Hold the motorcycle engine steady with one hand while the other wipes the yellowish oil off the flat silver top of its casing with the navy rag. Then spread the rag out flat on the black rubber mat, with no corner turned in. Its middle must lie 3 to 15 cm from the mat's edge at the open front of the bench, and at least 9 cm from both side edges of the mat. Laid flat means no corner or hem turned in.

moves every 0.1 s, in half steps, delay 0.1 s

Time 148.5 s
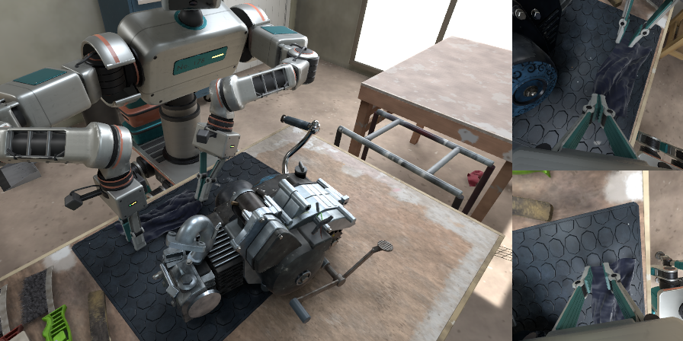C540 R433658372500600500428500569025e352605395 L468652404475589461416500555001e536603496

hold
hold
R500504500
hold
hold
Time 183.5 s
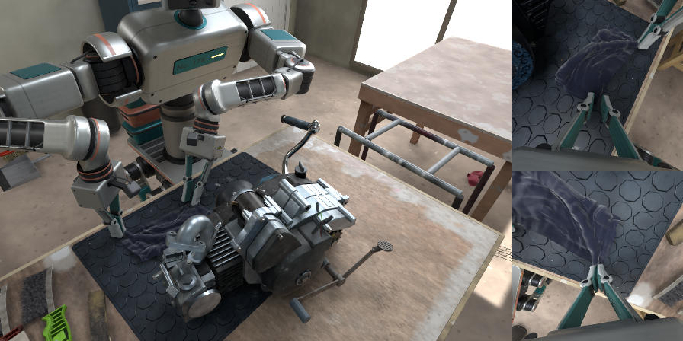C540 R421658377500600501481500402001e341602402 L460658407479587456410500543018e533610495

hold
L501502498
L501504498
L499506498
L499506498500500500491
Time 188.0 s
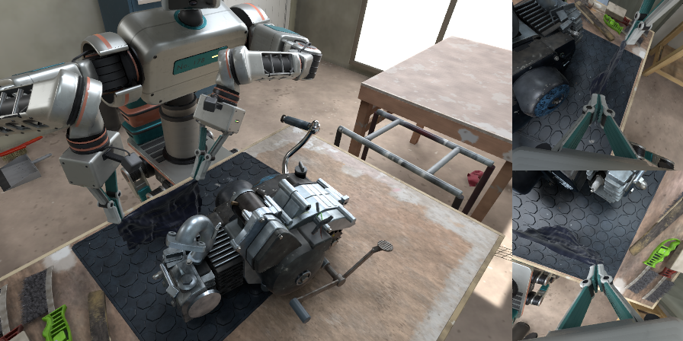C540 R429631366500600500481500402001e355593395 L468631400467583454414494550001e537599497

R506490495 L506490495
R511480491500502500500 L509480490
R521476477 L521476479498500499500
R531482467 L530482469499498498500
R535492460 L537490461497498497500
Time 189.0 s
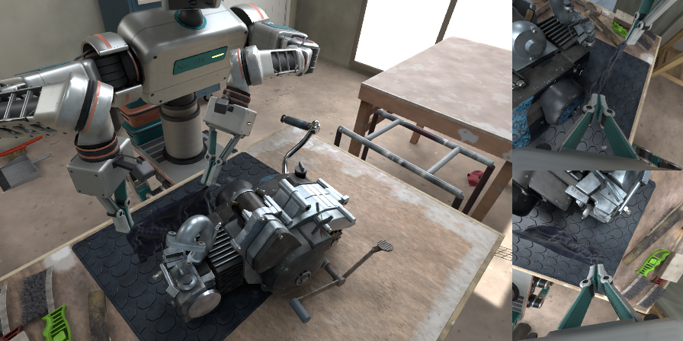C540 R437630358500600500480500402001e364590391 L476629393469582452413496549001e535595496

R472544531 L469544533501502498500
R466544536 L464544537502504499500
R463544539 L461544539504504499500
R461544539 L463544539504504499500
R463544541 L463544539504504499500
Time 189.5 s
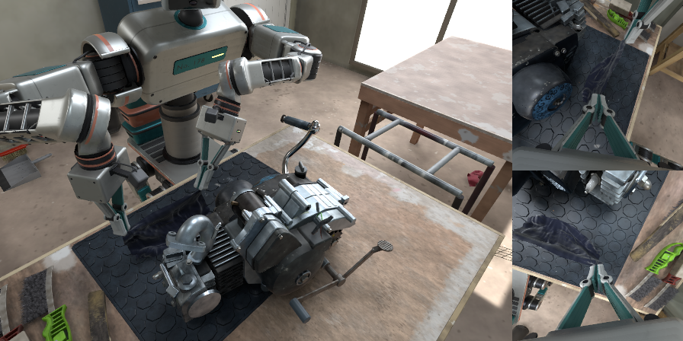C540 R431639364500600499480499402001e355596394 L469639400470583453414497550001e538601497

R463542541 L463544539504504499500
R463542539 L463544539503504497500
R461544539 L463544539503506497500
R461544539 L463544539
R463542539 L463542539502506499500
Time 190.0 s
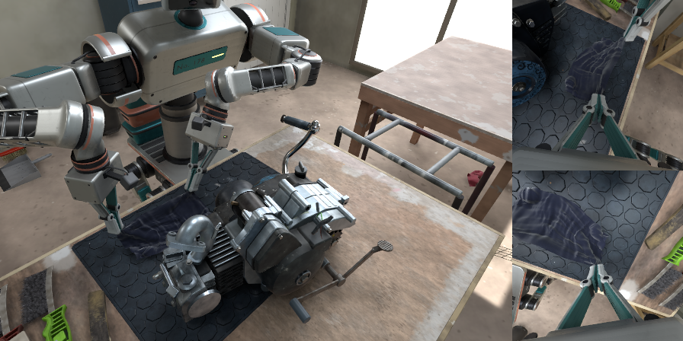C540 R422649373500600499480499402001e344600400 L461648408470585456415497553001e539605497

R467538534 L467536534503506497500
R472532531 L472530529502508494500
R476526524 L478524525502508494500
R482520520 L483520522501508496500
R488512511 L490512514501506496500
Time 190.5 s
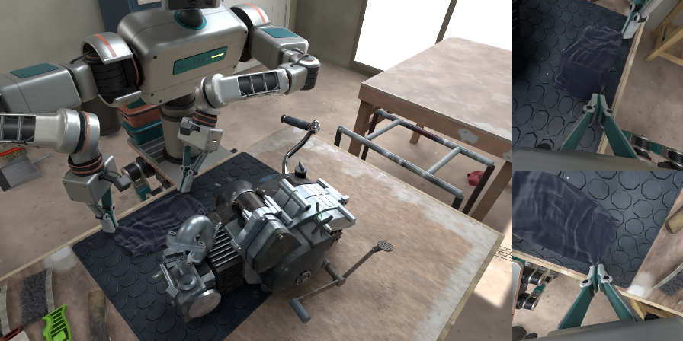C540 R415657380500600499481499402001e336603406 L454656415470586459418499557001e538608497

L494506507
hold
L499500502500500500500
hold
L500500500
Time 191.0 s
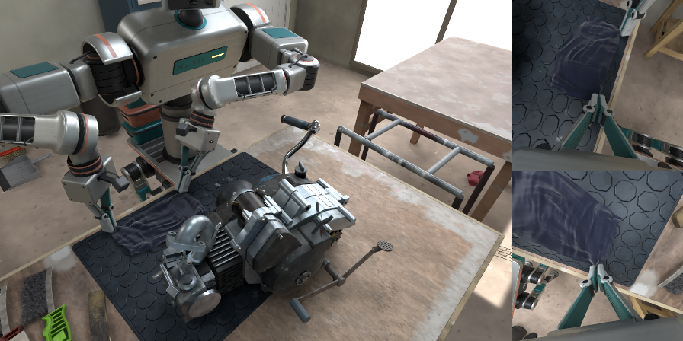C540 R414658382500600500480500402001e334603407 L453658417470587460419500559001e537608497

hold
R500500500500500500519 L500500500500500500519
hold
hold
hold
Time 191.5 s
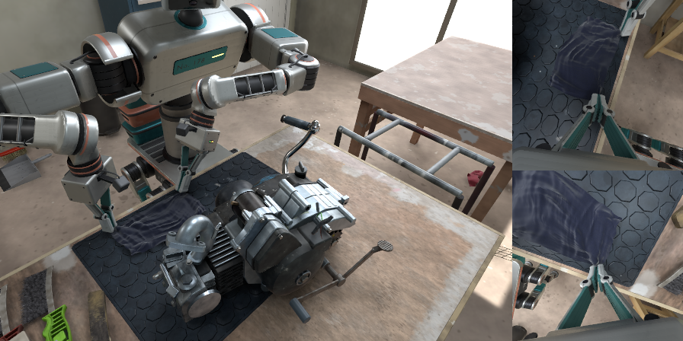C540 R414658382500600500480500402003e334603407 L453658417470586459419500559004e537608497

hold
R499500502500500500497
R499500502500500500490
R500500500500500500490
hold
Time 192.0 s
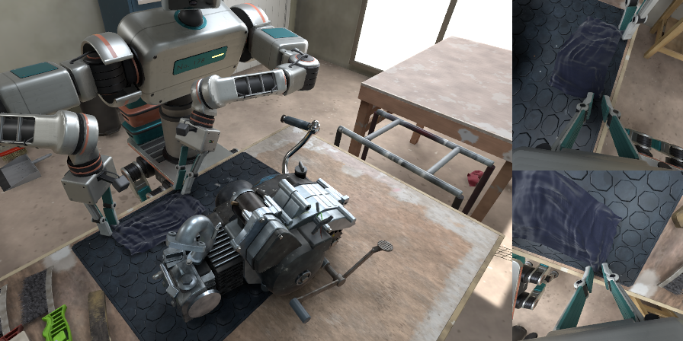C540 R414658382500600500480500402019e334603407 L453658417470587459419500559020e537608497

R500500500500500500509
R500500500
hold
hold
hold
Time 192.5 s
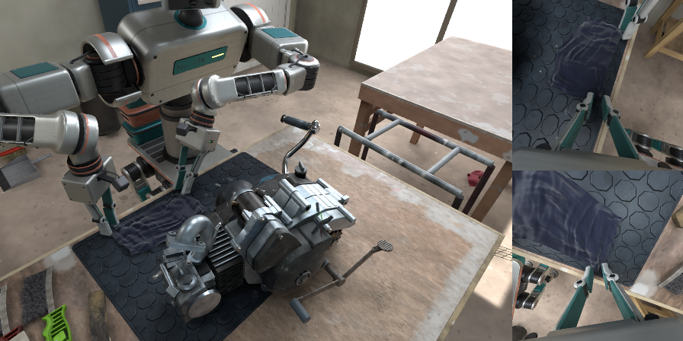C540 R414658382500600500480500402019e334603407 L453658417470587459419500559020e537608497

hold
hold
R500498500 L500498500
R498488499 L501488502
R498476499 L506474508
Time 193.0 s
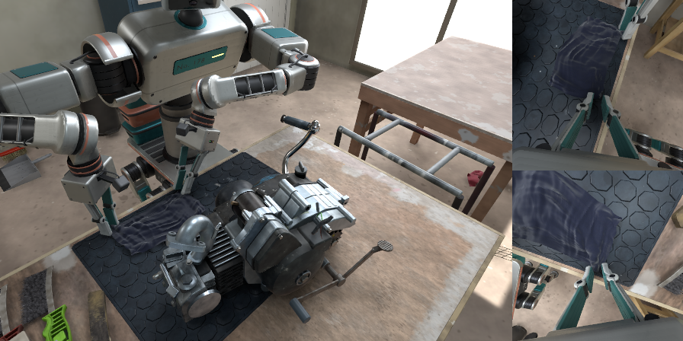C540 R414658382500600500480500402019e334603407 L453658417470587459419500559020e537608497

R496454501 L512452516498500501500
R494434500500498500540 L518436522499502502540
R487414502500498500540 L531420534501504504540
R482404503502500501540 L543412546503508505540
R479400506502500501540 L551412553503510505540e556468537
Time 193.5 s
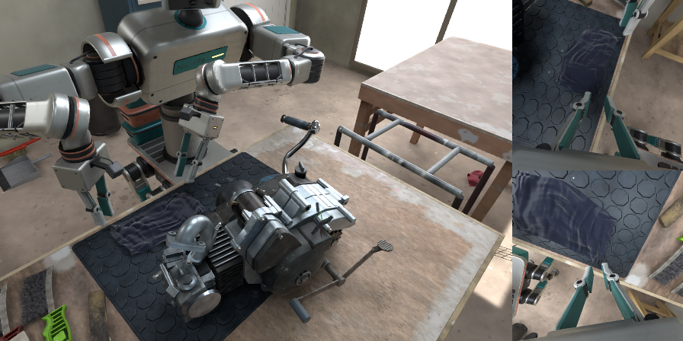C540 R413647382500600500481500402027e334602407 L456647421469586459420499560043e542602499

R481404509502500501540 L552418551505510506540
R486426506499500502540 L540438541505510506540
R491450503499500502540 L527458527503506503540
R495474503499500502539 L514478515502504501540
L505490506500502500530
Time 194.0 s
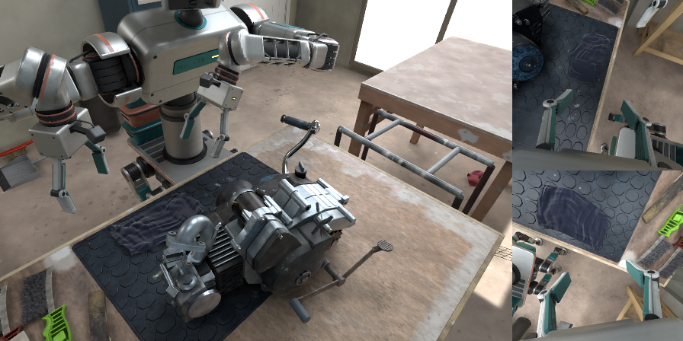C540 R409629383500600500481500402119e336599406 L465631431463585463424495565115e552596507

hold
L500500500
hold
L499502498502500501460
L494508492500500500460
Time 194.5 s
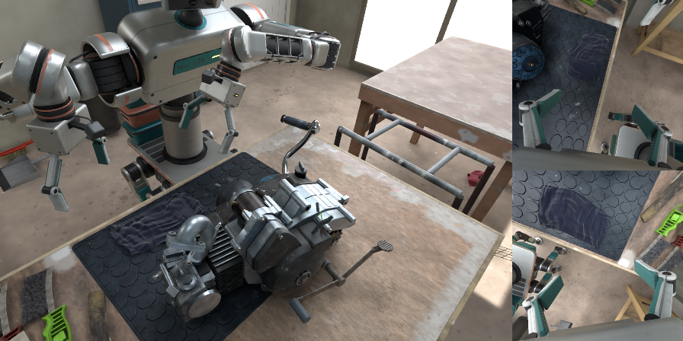C540 R408627383500600500481500402144e336599405 L466629432463585463425495565144e553596507

L491518483500500500460
L481536465499500498460
L474552448497502497460
L464564437497502497460
L464568433497502497460
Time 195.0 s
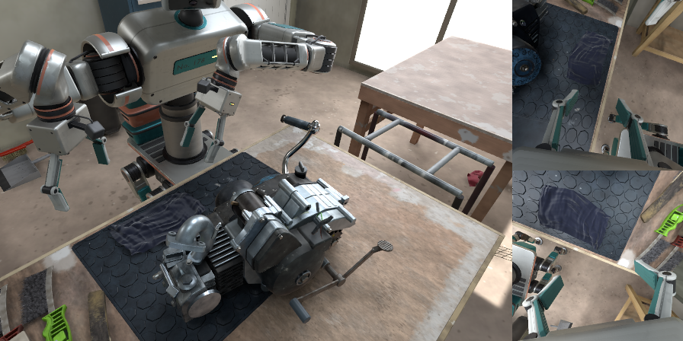C540 R408627383500600500481500402144e336599405 L463635426463586464425496566076e549598504

L465570435497500497460
L467566442497500497464
L475560457497500497500
L481554471
L487548481
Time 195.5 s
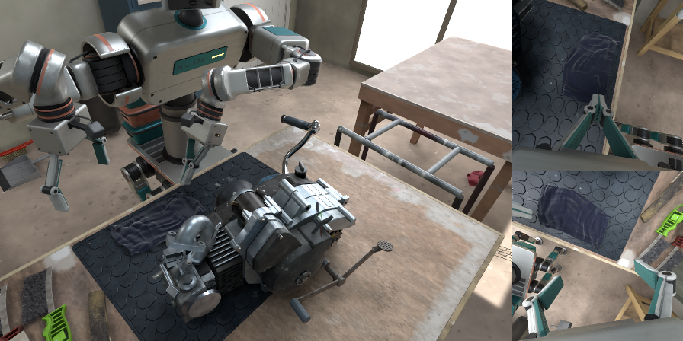C540 R408627383500600500481500402144e336599405 L456650413465586463425498567000e538605497

L488544490
L488532498
L486518511
L482506518
L481502521
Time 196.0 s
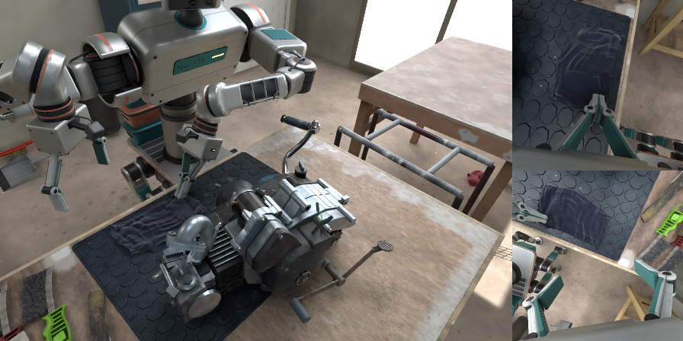C540 R408627383500600500481500402144e336599405 L453658411465586462425499567000e535610495

L481500523
L483496522
L491480522
L502460521
L515440525
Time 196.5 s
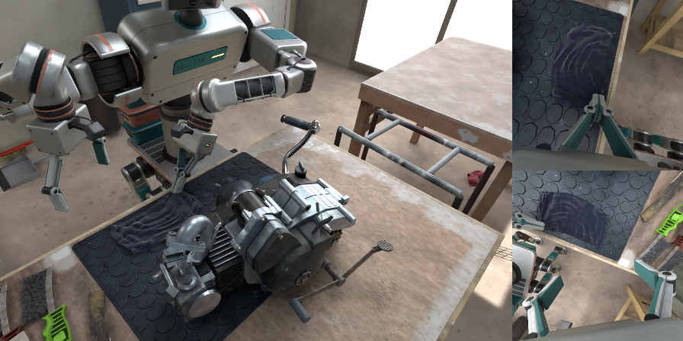C540 R408627383500600500481500402144e336599405 L449657416465586462425499567000e535609496

L528430531501500502540
L544422540503500503540
L559418549505498504540e558464536
L564418552505498504540
L559424549505498504540
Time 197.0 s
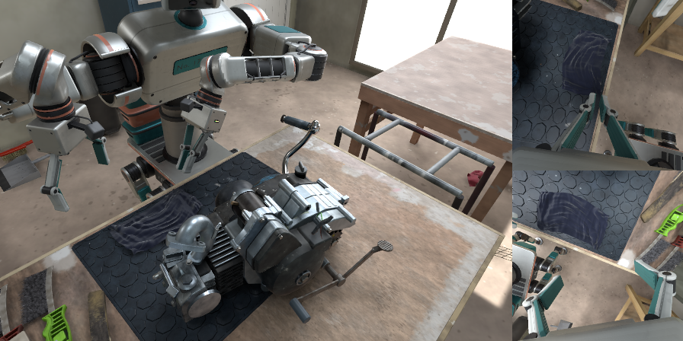C540 R408627383500600500481500402144e336599405 L456642423464586462425498566023e544601500

L545440537505500504540
L531460524503500503540
L517480511502500501540
L507492506502500501540
L501498502502500501537
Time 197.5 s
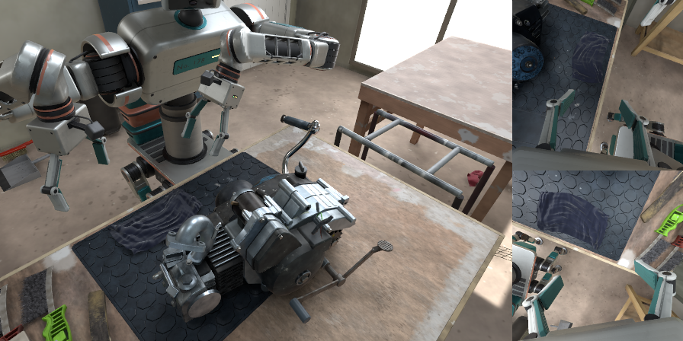C540 R408627383500600500481500402144e336599405 L466630431463585464424494565108e553596507

hold
hold
L495508494499500498460
L488516486499500498460
L476532474499500498460
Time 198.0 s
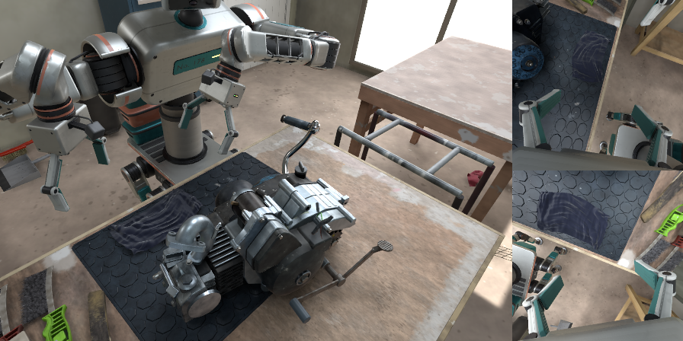C540 R408627383500600500481500402144e336599405 L466630431463586465424494565144e553595507

L465548463497502497460
L457560456497502497460
L452564452495502496460
L452566452495502496460
L455564453495502496460
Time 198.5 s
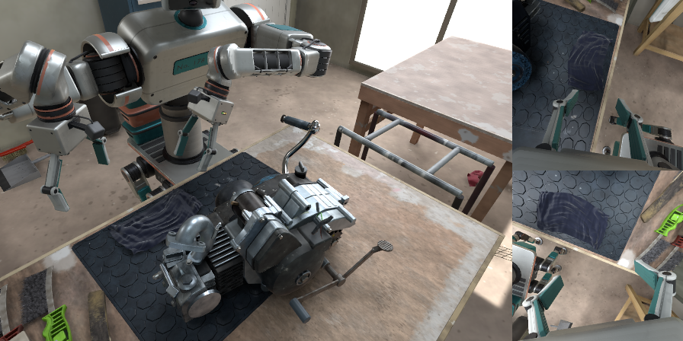C540 R408627383500600500481500402144e336599405 L458640423464586464425497566071e545600501

L465558463497500497460
L474550474496500499460
L482544482498500499484
L487542488
L490538491
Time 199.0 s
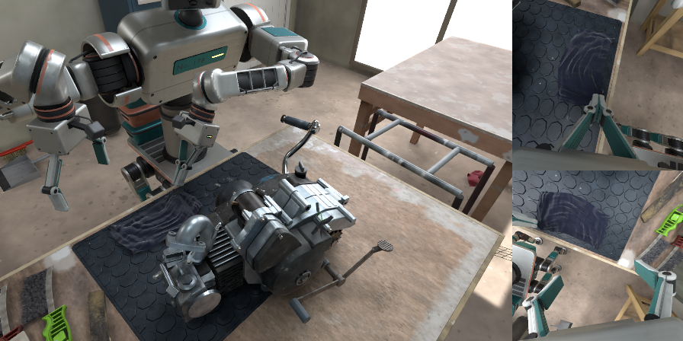C540 R408627383500600500481500402144e336599405 L451652416466586462426500567000e536606496

L493530494
L497518497
hold
hold
hold
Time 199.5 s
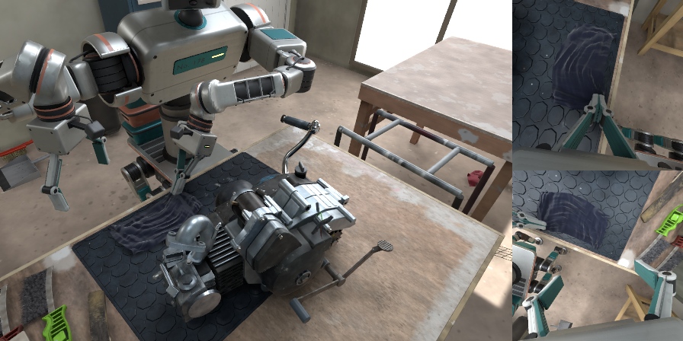C540 R408627383500600500481500402144e336599405 L449658414466586462426500567000e534609495

L499504502500500500536
L499502502
L499502504
hold
L497500503
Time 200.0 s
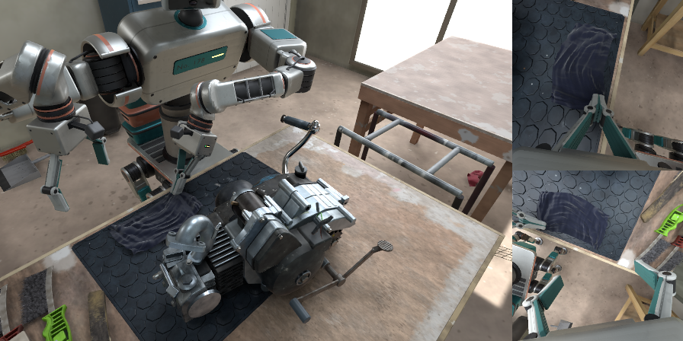C540 R408627383500600500481500402144e336599405 L449658414466586462426500567000e535609495

hold
hold
L501502502
L503496503
L505484506
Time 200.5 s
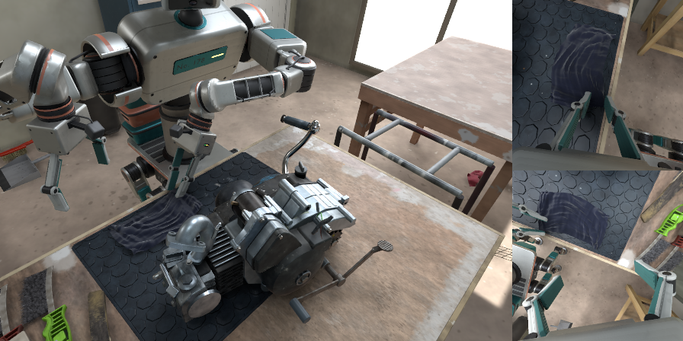C540 R408627383500600500481500402144e336599405 L449657415466586462426500567035e535609495

L509464511
L514446517500500500540
L526434526501500502540e531472515
L537430536503498503540
L551428546503498503540
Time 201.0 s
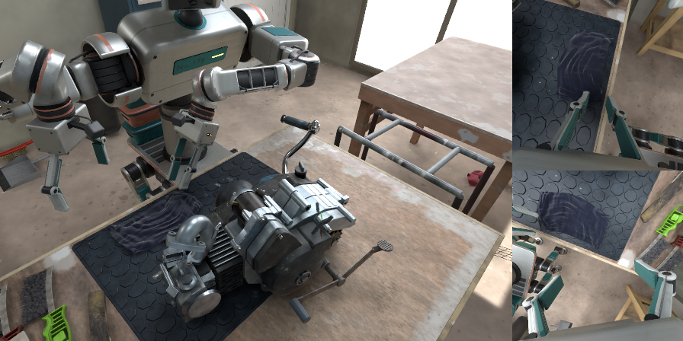C540 R408627383500600500481500402144e336599405 L451649418465586462426500567047e538604497

L555426552503498503540
L555430554505498504540
L548438548505500504540
L537454536505500504526
L524470524
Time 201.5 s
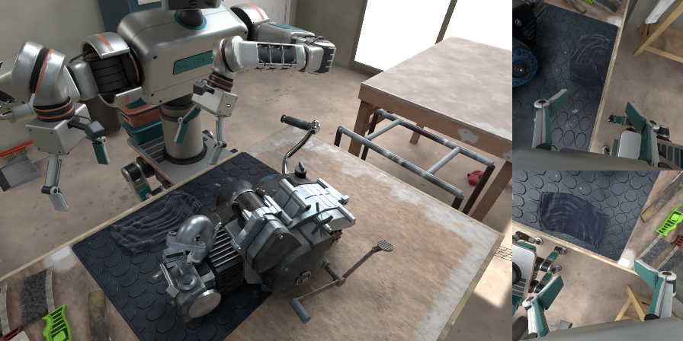C540 R408627383500600500481500402144e336599405 L463634428464586463424496565131e550597505

L513486512
hold
L500498500
hold
hold
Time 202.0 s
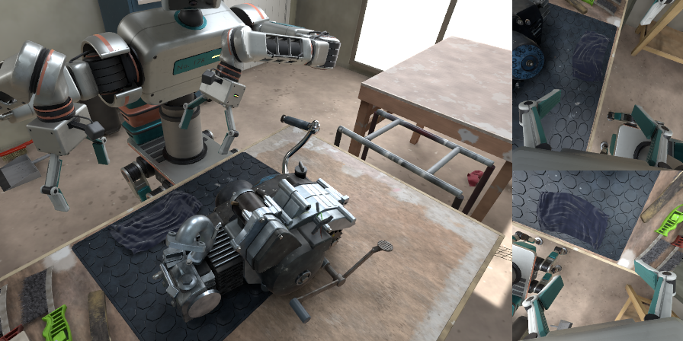C540 R408627383500600500481500402144e336599405 L466630432463586464425495565144e553595507

L500500500
hold
hold
hold
hold
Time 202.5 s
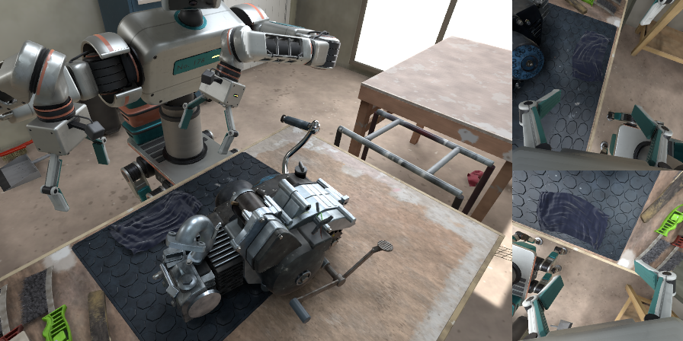C540 R408627383500600500481500402144e336599405 L466630432463586464425495565144e553595507

hold
hold
hold
hold
hold
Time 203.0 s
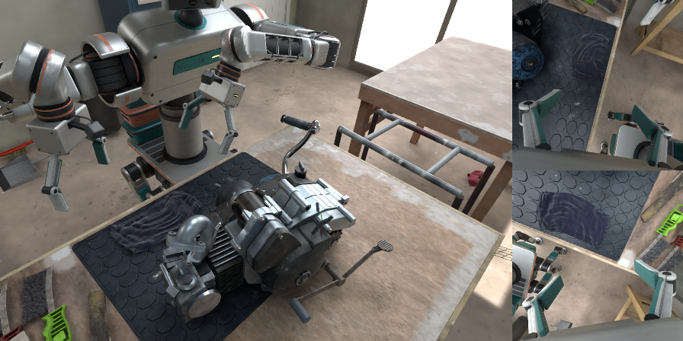C540 R408627383500600500481500402144e336599405 L466630432463586464425495565144e553595507

hold
hold
hold
hold
hold
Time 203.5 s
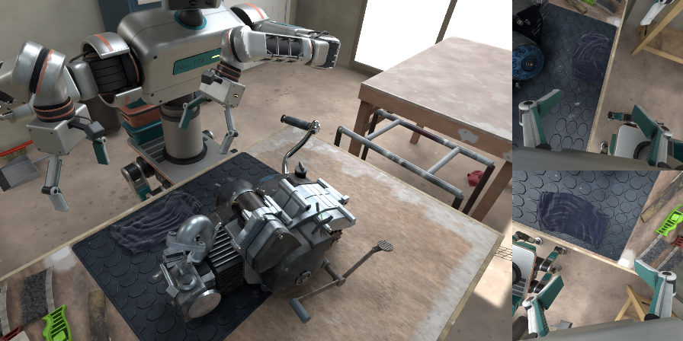C540 R408627383500600500481500402144e336599405 L466630432463586464425495565144e553595507

done
